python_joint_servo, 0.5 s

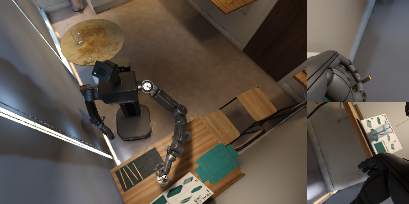R joints -44 24 0 135 -134 35 124, 301 -171 797, 45 4 -89, 56 77 32, 81, tips 13 -10 103, 18 89 104, 3 90 105, -11 90 102, -24 88 86. L joints 64 48 -44 82 101 -40 35, 660 190 1162, 15 -90 -40, -98 -8 -19, 0, tips 15 -31 91, 17 -43 92, 6 -37 56, -8 -35 50, -18 -34 45. Torso joints 724. Base. Camera 676 181 2205, -42 5 -91, 13 99 0
right.servo_j([-0.776, 0.426, 0.004, 2.364, -2.342, 0.602, 2.163])
right.gripper.move(0.081)
right.move_thumb(0.013, -0.010, 0.103)
right.move_index(0.018, 0.089, 0.104)
right.move_middle(0.003, 0.090, 0.105)
right.move_ring(-0.011, 0.090, 0.102)
right.move_little(-0.024, 0.088, 0.086)
left.servo_j([1.109, 0.843, -0.761, 1.438, 1.764, -0.690, 0.606])
left.gripper.move(0.000)
left.move_thumb(0.015, -0.031, 0.091)
left.move_index(0.017, -0.043, 0.092)
left.move_middle(0.006, -0.037, 0.056)
left.move_ring(-0.008, -0.035, 0.050)
left.move_little(-0.018, -0.034, 0.045)
torso.move(0.724)
base.move(0.000, 0.000, 0.000)

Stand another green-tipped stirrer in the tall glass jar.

left.servo_j([1.103, 0.756, -0.709, 1.159, 1.826, -0.628, 0.696])
left.gripper.move(0.001)
left.move_thumb(0.015, -0.035, 0.089)
left.move_index(0.017, -0.041, 0.091)
left.move_ring(-0.008, -0.035, 0.049)
